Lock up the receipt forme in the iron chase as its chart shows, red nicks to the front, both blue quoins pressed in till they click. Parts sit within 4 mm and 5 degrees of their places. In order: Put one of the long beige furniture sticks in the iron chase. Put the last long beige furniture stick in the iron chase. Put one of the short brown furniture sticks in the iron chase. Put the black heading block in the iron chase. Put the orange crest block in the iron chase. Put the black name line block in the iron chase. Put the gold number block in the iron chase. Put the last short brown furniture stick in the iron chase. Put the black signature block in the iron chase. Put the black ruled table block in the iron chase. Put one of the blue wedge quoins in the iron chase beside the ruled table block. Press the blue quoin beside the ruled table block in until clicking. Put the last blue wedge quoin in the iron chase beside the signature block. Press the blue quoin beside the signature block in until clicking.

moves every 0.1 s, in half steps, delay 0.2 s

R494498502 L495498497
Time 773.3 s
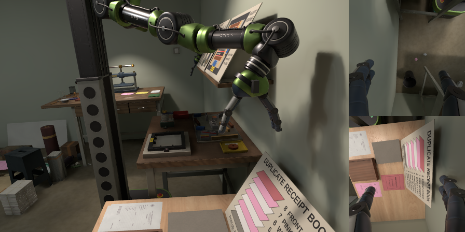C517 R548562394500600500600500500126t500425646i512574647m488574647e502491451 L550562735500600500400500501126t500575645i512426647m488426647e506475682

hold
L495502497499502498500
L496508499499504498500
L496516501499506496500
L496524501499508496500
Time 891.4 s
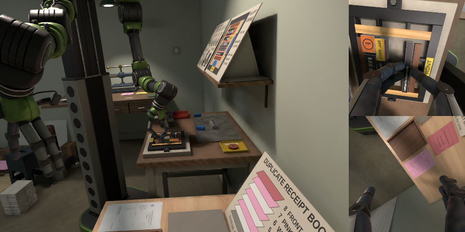C517 R423557355500600500587500450126t500425646i512574647m488574647e412486427 L475611513507600502400507500012t500516644i512487647m488487646e449545589

Lt500502501
Lt500502501
Lt500503501
L499498503
L499494503
L499488503
L499478503i500497500m500498500
L499472503t500499500m500497500
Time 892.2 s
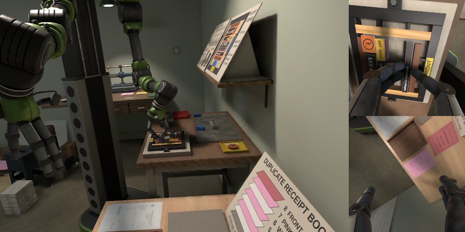C517 R423557355500600500587500450126t500425646i512574647m488574647e412486427 L475610513507600502400507500014t500518644i512487647m488487646e448545589

L499478503t500499501i500497500
hold
hold
Lm500499500
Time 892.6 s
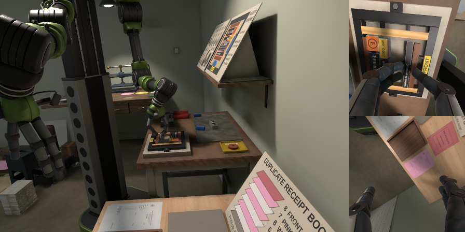C517 R423557355500600500587500450126t500425646i512574647m488574647e412486427 L475606514507600502400507500016t500518645i512484647m488484646e448545589

hold
L501496504t500504500i500496500m500496500
L504486507493502498500t500513500i500487500m500488500
L511472513486504494500t500521500i500479500m500480500
L525462528479510486500t500526500i500474500m500474500
L545458544473518475500t500527500i500472500m500472500
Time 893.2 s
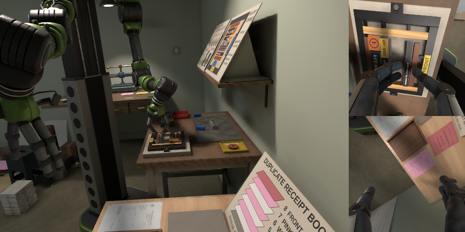C517 R423557355500600500587500450126t500425646i512574647m488574647e412486427 L475605514507600500400507500030t500524646i512477647m488478646e447545591

L568462564473530462500t500528500i500471500m500472500
L586468580477540455500t500527500i500474500m500471500
L599476588490548449500t500522499i500481500m500481500
L607482592501552449500i500488499m500489500
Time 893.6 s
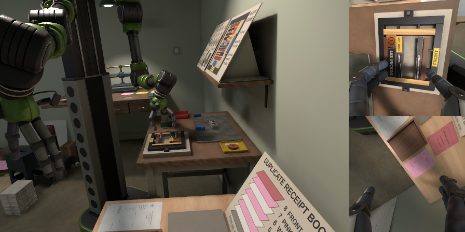C517 R423557355500600500587500450126t500425646i512574647m488574647e412486427 L485598521522596482404524511095t500557646i512444648m488445647e441547604

L610492591517554453500i500492499m500493499
L610502591529554457500t500502500i500496499
L612512589539554465500
L612520589550556472500m500499500
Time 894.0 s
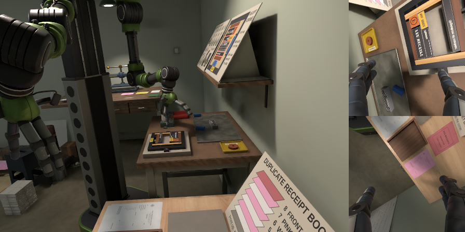C517 R423557355500600500587500450126t500425646i512574647m488574647e412486427 L504595537542587473423550540126t500574645i512427647m488428647e437547609

L612524589557556480500
L610530589560556485500
L608532590562556489500
L605536587560556492500
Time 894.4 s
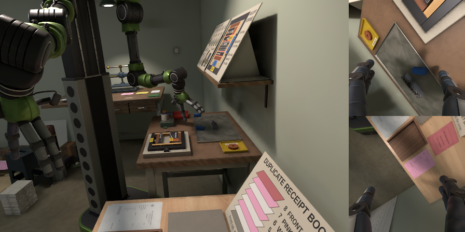C517 R423557355500600500587500450126t500425646i512574647m488574647e412486427 L524599553547586482451543576126t500575645i512426646m488426646e441547605

L596540579554552498500
L585544565545546503500
L569544546532538507500
L551542530522530510500
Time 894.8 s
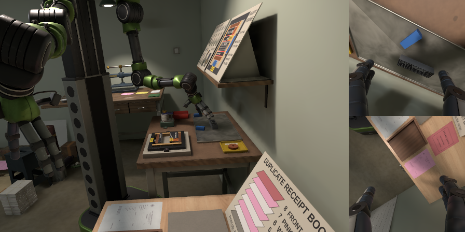C517 R423557355500600500587500450126t500425646i512574647m488574647e412486427 L542606567546589496482514597126t500575646i512426646m488426646e449546600

L530528516511518507500
hold
hold
hold
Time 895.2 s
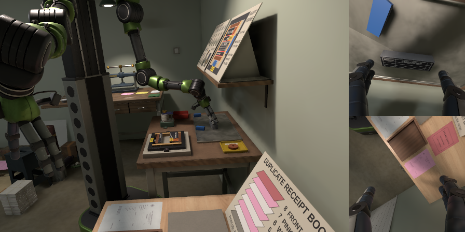C517 R423557355500600500587500450126t500425646i512574647m488574647e411486427 L551612573541591500498501600126t500575646i512426646m488426646e454545598

hold
hold
L501502502500500506500
L503504501500500513500
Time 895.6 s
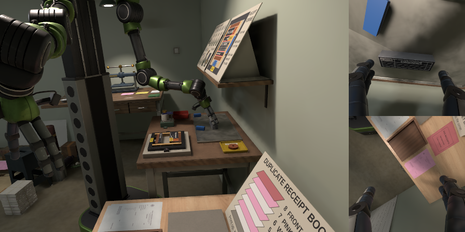C517 R423557355500600500587500450126t500425646i512574647m488574647e411486427 L551612573541591500499501600126t500575646i512426646m488426646e454545598

L502506499501500523500
L502510499501502529500
L504512501498502534500
L505514503499500538500
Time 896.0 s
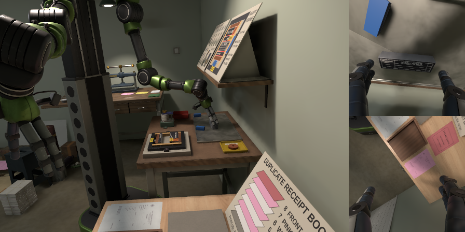C517 R423557355500600500587500450126t500425646i512574647m488574647e412486427 L551613572533595500499500600126t500575646i512426646m488426646e460544595

L503510501499500536500
L503508501499500532500
L501506502500500525500
L501504502500500519500
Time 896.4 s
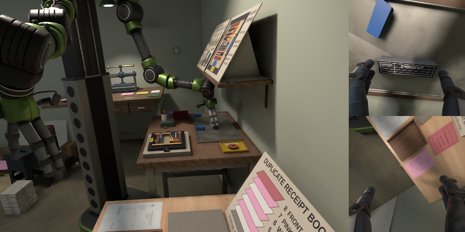C517 R423557355500600500587500450126t500425646i512574647m488574647e411486427 L551616572511599499499501600126t500575646i512426646m488426646e470541592

hold
hold
L499500503
hold
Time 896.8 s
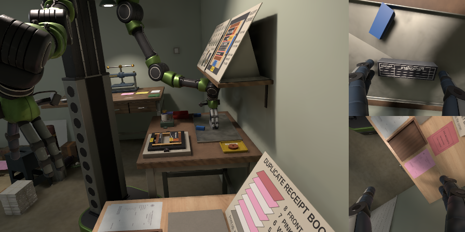C517 R423557355500600500587500450126t500425646i512574647m488574647e411486427 L551617572501600499499501600126t500575646i512426646m488426646e475538590

hold
Lt500495500i500505500m500505500
hold
Lt500495500i500505500m500505500
Lt500496500i500505500m500504500
Lt500496500i500505500m500505500
